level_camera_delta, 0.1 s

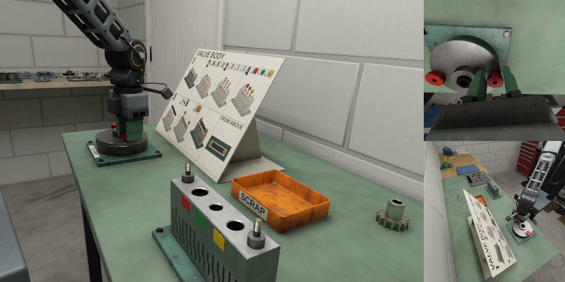R -193 231 704, 0 100 -1, 69 -1 -73, 34. Camera 297, 1 33 95, 100 -4 0

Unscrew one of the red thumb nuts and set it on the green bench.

R502500498500538500500
